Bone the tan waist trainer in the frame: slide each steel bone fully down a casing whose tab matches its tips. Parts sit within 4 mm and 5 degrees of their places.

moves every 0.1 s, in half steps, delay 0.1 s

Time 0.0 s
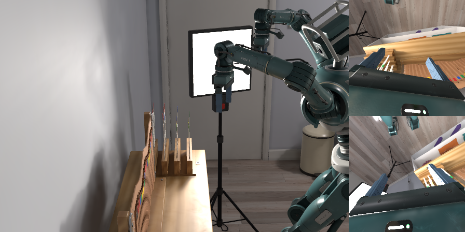C520 R595625729500600500461500408110e649583780 L544643645500600500461500408111e600601597

hold
R500494500 L500494500
R500480500e500482500 L500480500e500482500
R500464500e500464500 L500464500e500464500
R500454500e500456500 L500454500e500454500
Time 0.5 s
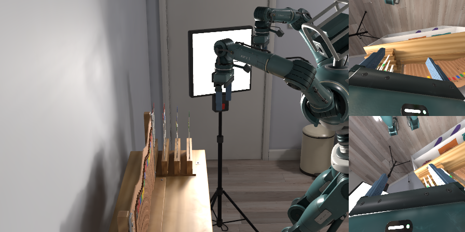C520 R595621729500600500461500408110e649582780 L544640645500600500461500408111e601600597

R500456500e500458500 L500454500e500456500
R500462500e500458500 L500462500e500460498
R500476500e500468502 L500478500e500472498
R500492500
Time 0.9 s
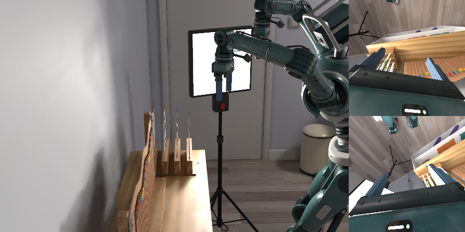C520 R595612729500600500461500408110e649573780 L544631645500600500461500408111e601590597

hold
hold
hold
hold
B500502499
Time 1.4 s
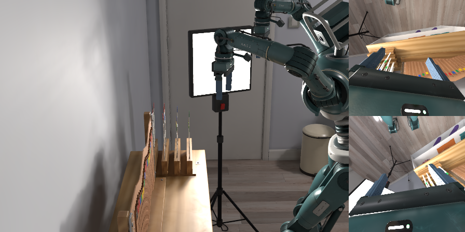C520 R595612729500600500461500408110e649571780 L544631645500600500461500408111e600589597

B501506497
B503512495
B505519492
B506525489
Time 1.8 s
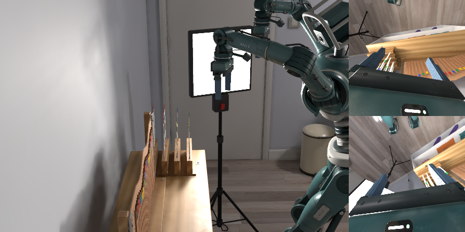C520 R594612728499600500460499408110e648571778 L543631644500600500460500408111e598589595

B506529487
B507533486
B507534486
B507534486
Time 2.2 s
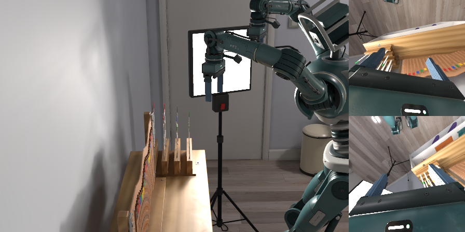C520 R588612720500600500457499410110e644571769 L533631639500600500457500410111e587589588

B507532486
B507530486
B506527488
B505522490
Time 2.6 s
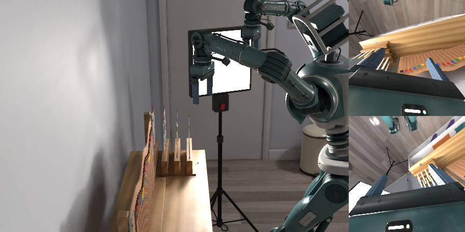C520 R581612712500600500453500412110e639571758 L522631633500600500453500412111e574589580

B504516493
B502509496
hold
hold
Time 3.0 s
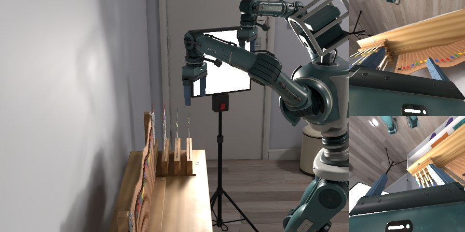C520 R576612708500600500451500413110e636571753 L516631630500600500451500413111e567589576

hold
hold
hold
B501501500
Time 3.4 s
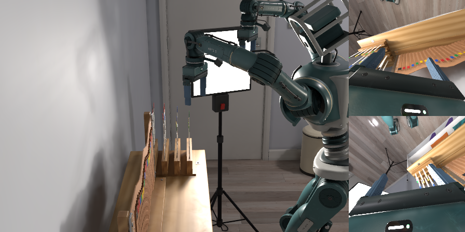C520 R577612708500600500451500413110e636571753 L517631630500600500451500413111e567589576

B506505500
B512510500
B514512500
hold
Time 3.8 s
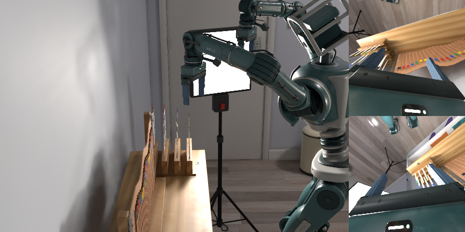C520 R574612708499600500451499413110e633571753 L514630630500600500451500413111e564589576

hold
hold
hold
hold
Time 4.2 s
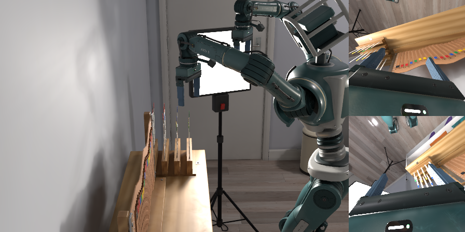C520 R571612707499600500451500413110e630571752 L511631629500600500451500413111e562589575

hold
hold
hold
hold
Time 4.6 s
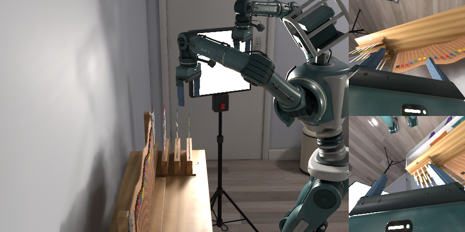C520 R571612707500600500451500413110e630571752 L511631629500600500451500413111e562589575

hold
L504514500500498504460
L508530500502494510460
L508552500503490520460
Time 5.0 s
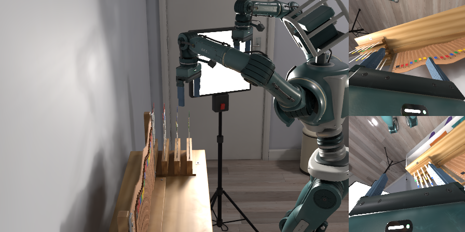C520 R571612707500600500451500413110e630571752 L511632629499600499452499412108e562589575

L506570502505486528460
L498578504509486532460
L490580504513486535460
L480576505515488535460
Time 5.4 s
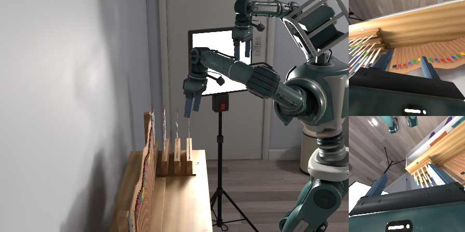C520 R571612707500600500451500413110e630571752 L512646630480598502461494408072e565598566

L472572505515488535460
L466570505515490533467
L462566506517492533500
L462564506517492535500
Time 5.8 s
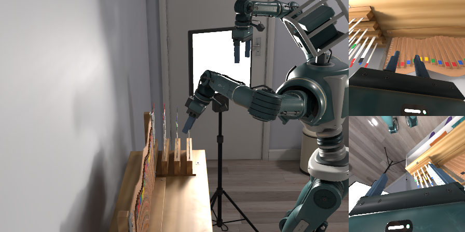C520 R571612707500600500451500413110e630571752 L507662631455589510470495405036e565614558

L462564506517492535500
L464564508517492535500e512630493
L470564509515492535500e518602501
L480562511511492532500e520590505
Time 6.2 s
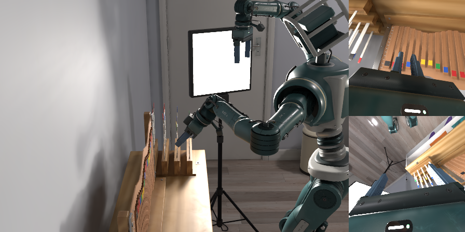C520 R571612707500600500451500413110e630571752 L499676633434573517476501403021e566640555

L491560516509492530500
L505558520507492528500
L521556525503492526500
L539550534501490524500
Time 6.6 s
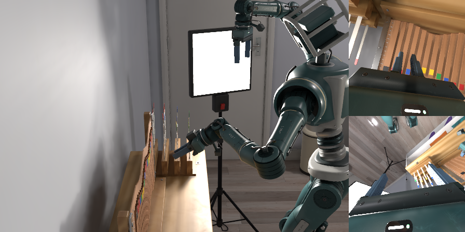C520 R571612707500600500451500413110e630571752 L497689636418555518481504402021e571661557

L554544544499488524500
L568534557497488522500
L573520565495488518500
L573502575493488516500
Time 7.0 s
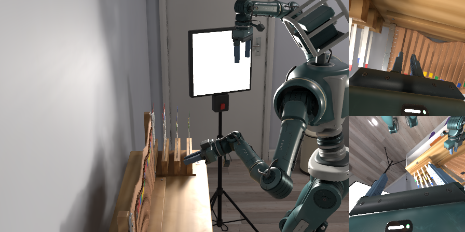C520 R571612707500600500451500413110e630571752 L509699646409540511488501401021e580684568

L567486585495490516500e521578609
L554470590497492514500e509562616
L540458592500494512500e503548620
L526448591501496512500e495532620
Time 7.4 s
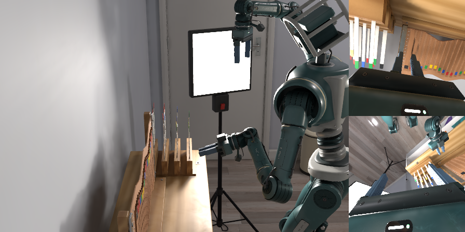C520 R571612707500600500451500413110e630571752 L523697664405530503496497400021e585702591

L512444589501496512500e487518612
L503448572504498510500e482506591
L498456556504500506500
L494468538502502504500
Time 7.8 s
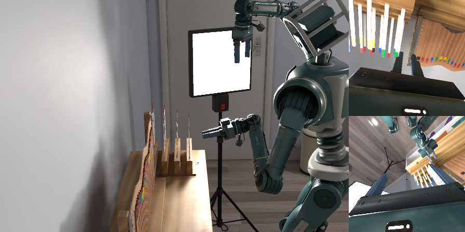C520 R571612707500600500451500413110e630571752 L527685682402522500500498400021e583707615

L495482522502502502500
L498492510
hold
L500500500
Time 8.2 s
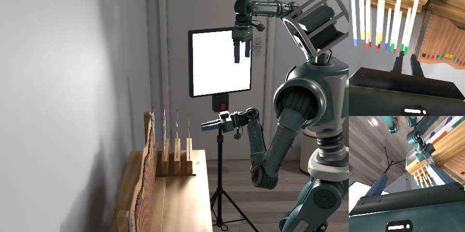C520 R571612707500600500451500413110e630571752 L526680688402520501499500400021e581706622

hold
L498500500500500502500
L484502501
L468502501
L452502502500502502500
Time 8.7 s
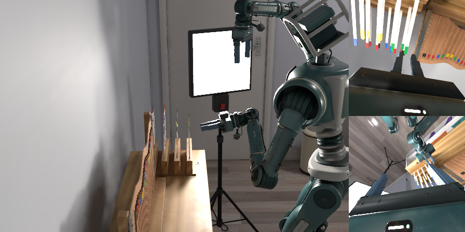C520 R571612707500600500451500413110e630571752 L524680688402519501499500400021e581706622

L444500502502502504500
L454500500
L470500501
L486500499
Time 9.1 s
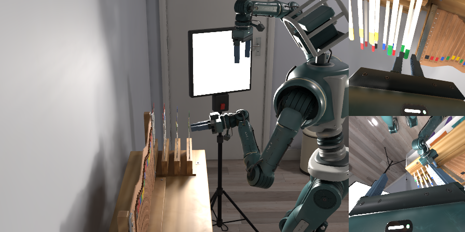C520 R571612707500600500451500413110e630571752 L514681688402517502498501400021e577704621

hold
hold
hold
L500500500500500500479
hold
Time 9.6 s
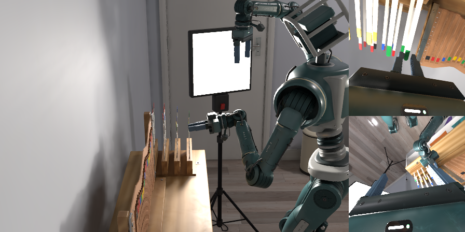C520 R571612707500600500451500413110e630571752 L512681688402517502498501400021e576704621

hold
hold
L502498500
L502486500
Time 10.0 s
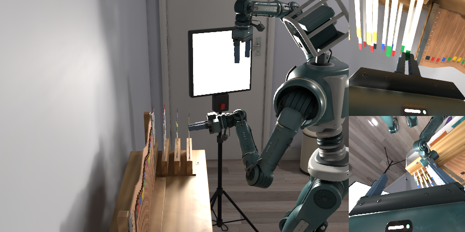C520 R571612707500600500451500413110e630571752 L512681688402517502498501400010e576704621

L502468502e486492509
L500440500e475486525
L500416500e470482539
L500402500e466478549
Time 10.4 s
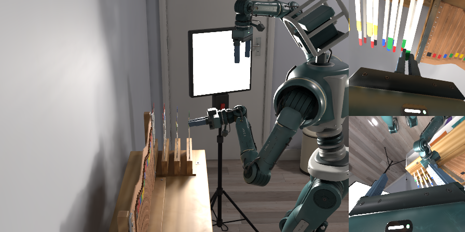C520 R571612707500600500451500413110e630571752 L512674688402517502498500400010e573702623

L500402494e464472551
L499418482
L493436466
L481462439
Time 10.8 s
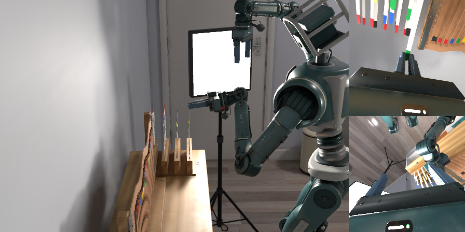C520 R571612707500600500451500413110e630571752 L512654687402518502498500400010e566697633

L469482417
L458494408e490502415
L450498408
L444494408
